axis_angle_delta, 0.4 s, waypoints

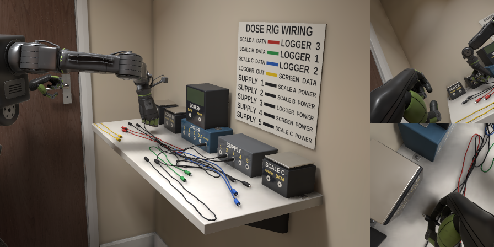R 491 -466 37, 56 26 -79, -57 -58 -59, 0, tips 18 36 106, 19 55 108, 7 45 63, -10 42 56, -22 42 51. L 409 -64 169, 40 -71 -59, -42 43 -80, 9, tips 18 -30 106, 17 -65 108, 6 -43 74, -10 -40 66, -22 -39 60. Base. Camera -1178 -1131 504, 93 28 -25, 29 -96 1

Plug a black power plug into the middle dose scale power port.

right position: 2.6 -2.6 -0.9; rotation: 0.06 0.07 1.00 1.0; thumb: 0.3 2.4 -1.8; index: 0.6 -2.4 -2.0; middle: 0.0 -0.1 0.0; ring: 0.0 0.0 0.1; little: 0.0 0.0 0.0
left position: 0.1 0.0 0.0; rotation: -0.02 -1.00 -0.08 0.1; gripper: 0.9; thumb: 0.0 0.0 0.0; index: 0.0 0.0 -0.1; middle: 0.0 0.0 0.0; ring: 0.0 0.0 0.0; little: 0.0 0.0 0.0
base: 0.0 0.0 0.0
